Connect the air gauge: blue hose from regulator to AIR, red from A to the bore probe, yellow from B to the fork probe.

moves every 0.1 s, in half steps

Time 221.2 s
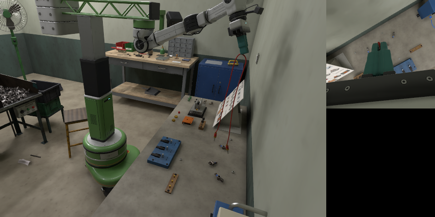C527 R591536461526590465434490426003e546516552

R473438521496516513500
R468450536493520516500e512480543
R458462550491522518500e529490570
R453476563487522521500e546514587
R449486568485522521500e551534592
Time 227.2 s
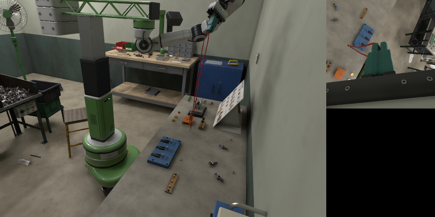C527 R559521504463575446424442471003e563532594

hold
hold
hold
hold
hold
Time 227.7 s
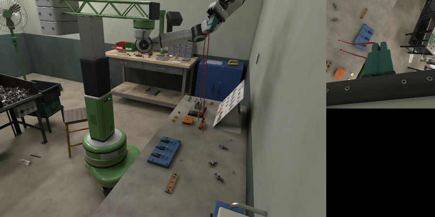C527 R559521504463575446424442471003e563532594

hold
hold
hold
hold
hold
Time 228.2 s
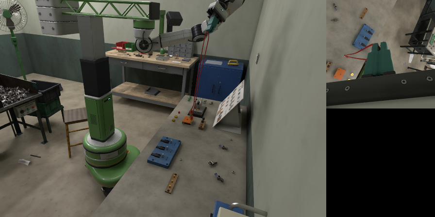C527 R559521504463575446424442471003e563532594

hold
hold
hold
hold
hold
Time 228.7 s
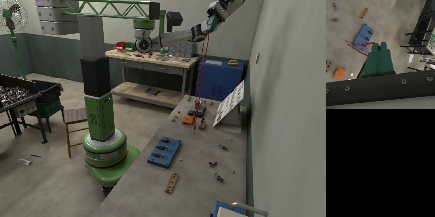C527 R559521504463575446424442471003e563532594

hold
hold
B500497500
B500493500
B501490500
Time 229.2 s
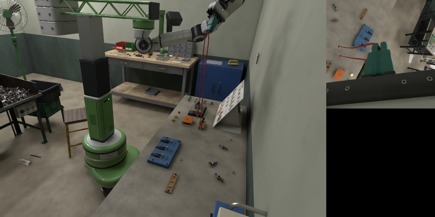C527 R559521502463575446424442471003e562532593

B501486500
B501482500
B501479500
B501475500
B501472500
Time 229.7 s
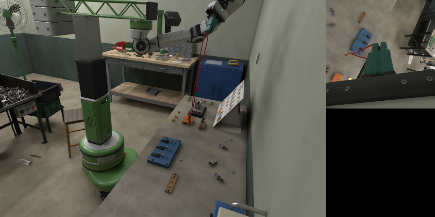C527 R556521491463575445424442471003e559532583

B501468500
B501464500
B501461500
B502459500
B502456500
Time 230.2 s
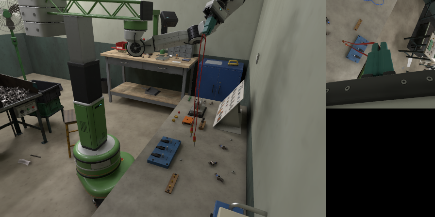C527 R549521471463575445424442471003e553532564

B502452500
B502449500
B502447500
B502445501
B502442501
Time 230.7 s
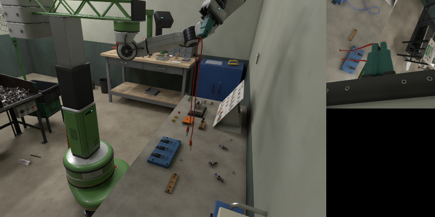C527 R540521444463575445424442471003e545532538

B503440500
B503439500
B503437500
B502435500
B502433500
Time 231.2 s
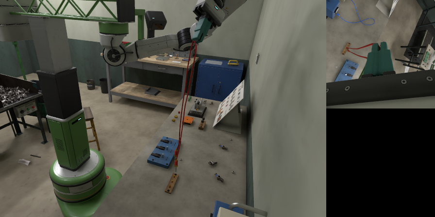C527 R530521411463575446424442471003e534532505

B503432500
B503432500
B503431500
B503430500
B503429500
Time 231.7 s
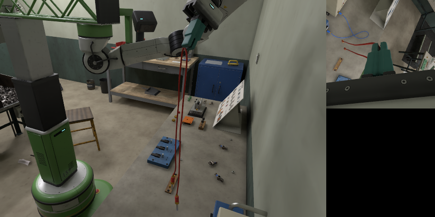C527 R519521375463575445424442471003e523532469

B503429500
B503429500
B503430500
B503430501
B502430500
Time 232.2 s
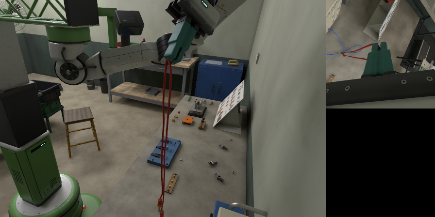C527 R507521338464575445424442471003e511532433

B502431500
B503433500
B503434500
B503435500
B503436500
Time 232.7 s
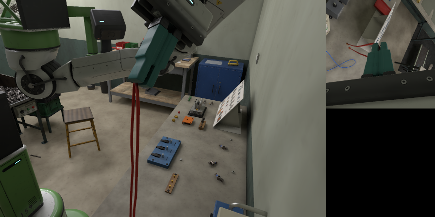C527 R496521303463575445424442471003e500532398

B502438500
B502440501
B502442500
B502445500
B503447500
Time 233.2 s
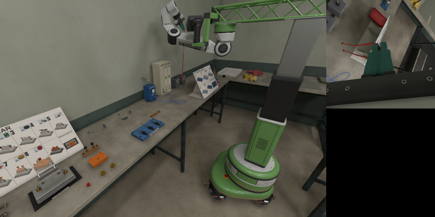C529 R555500642551575541581442505003e522511554

B502450500
B502452500
B502455500
B502458500
B502461500
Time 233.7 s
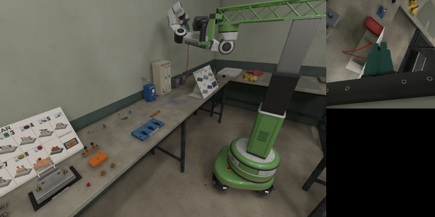C529 R568500661551575541581442504003e537511576

B501465500
B501468500
B501471500
B501475500
B501478500
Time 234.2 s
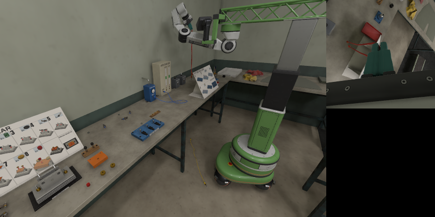C529 R578500676551575541581442504003e547511589

B501482500
B501486500
B500489500
B500493500
hold
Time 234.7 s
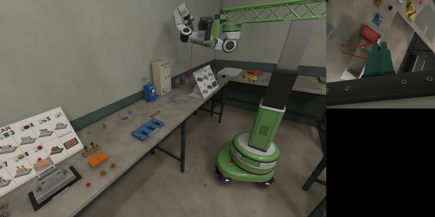C529 R582500681551575541581442504003e551511595

hold
hold
hold
hold
hold
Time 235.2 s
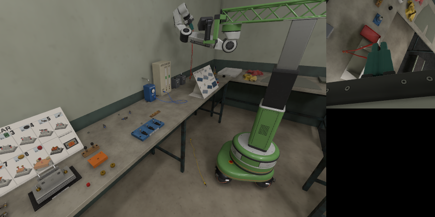C529 R582500681551575541581442504003e551511595

hold
hold
hold
hold
hold
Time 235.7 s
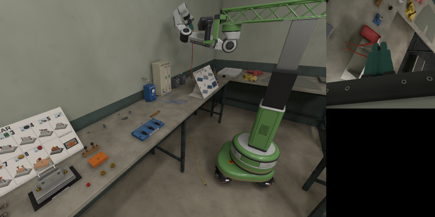C529 R582500681551575541581442504003e551511595

hold
hold
hold
hold
hold
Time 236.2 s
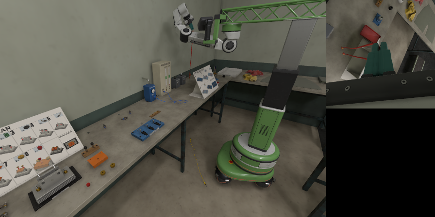C529 R582500681551575541581442504003e551511595

hold
hold
hold
R490508481500502500500
R477518460500504500500
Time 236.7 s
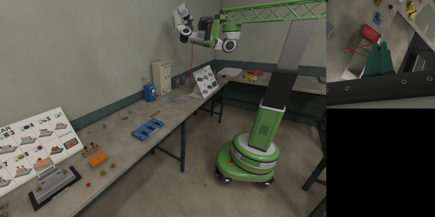C529 R580501678552576540582442504003e551511594

R466526445500504500500
R465530444500506500500e483530450
R463530440500506500500e484528449
R463530438497506499500e487530450
R463530440498506501500e489528454
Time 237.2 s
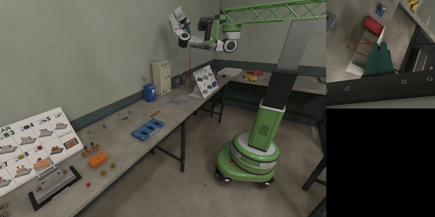C529 R571509663554575538581442500003e546520582

R464530442498506501500
R467538447
R475550457499498503500
R491568482500492509500e496542459
R508580511498486513500
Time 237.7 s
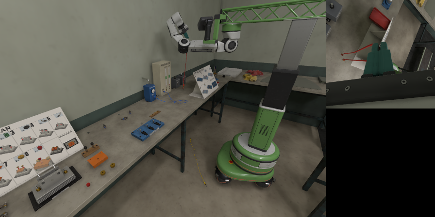C529 R565522654550578539584446502003e544530570

R522586533499480514500
R530584543499478514500e501534493
R531580545499478514500e501524497
R532582547497478515500e501520506
R532582547496476514500e501516515
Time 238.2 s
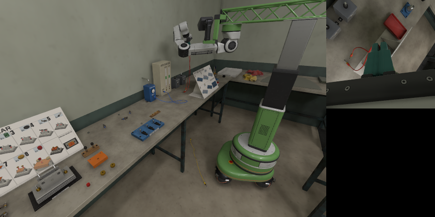C529 R573545665531584544588457520003e544538569

R532582547496476514500
R531582545496478514500
R531580545494478514500
R533580544494478514500
R533580544494478514500e507498551
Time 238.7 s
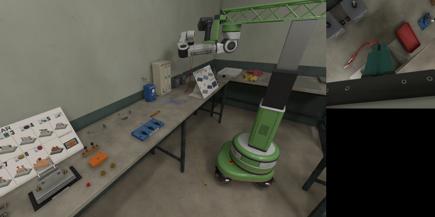C529 R581566677511589545587469540003e545542578

R532582542493478513500e509500554
R530582543493476513500e512506561
R532582542492476511500e517510570
R532580542490478512500
R532580542490478512500
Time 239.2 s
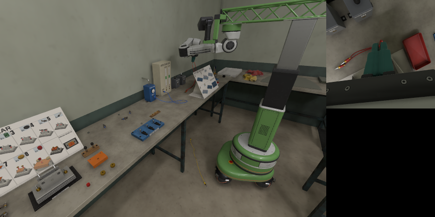C529 R589588688493592538579482559003e549543594

R532580542490478512500
R534580543492480511500
R534580543494482510500
R537580544495484512500
R538578545497486511500
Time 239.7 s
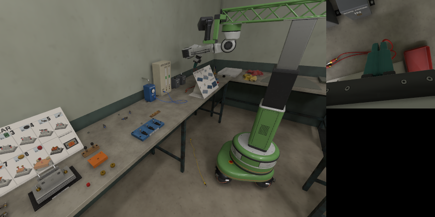C529 R596607699479593530570493571003e559550615

R542578548500488509500
R541578551502492508500e556530563
R542578553503496510500
R543576552505496509500
R543576552505498509500
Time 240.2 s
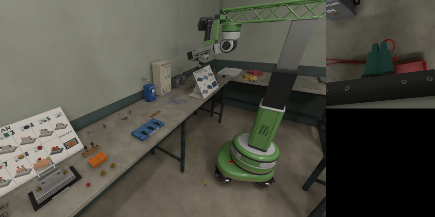C529 R608629713468590530564498576003e574559631

R544576553505498509500
R544576553506498508500
R543576552506498508500
R540574549505498509500
R537570544504498507500
